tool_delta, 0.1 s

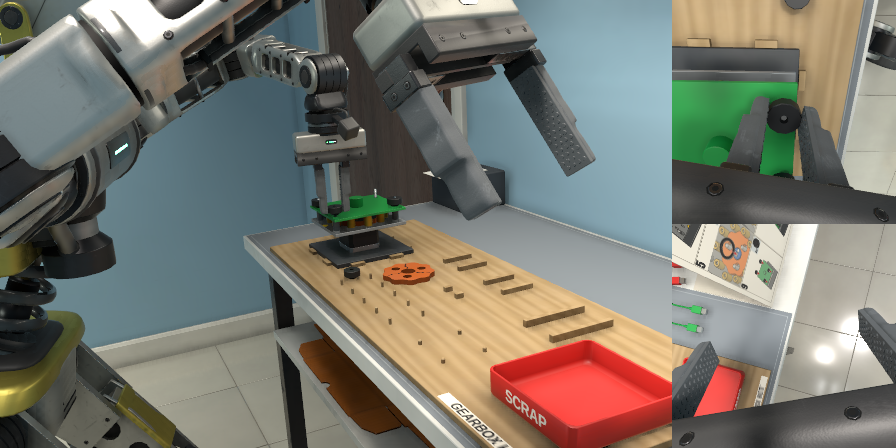R 108 89 403, 41 83 -38, -68 0 -73, 110. L -25 269 1083, 0 100 0, -99 0 -16, 25. Base. Camera 378, -2 27 96, 100 8 0

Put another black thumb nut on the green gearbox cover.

R500500500500500500500 L500500501500500556490
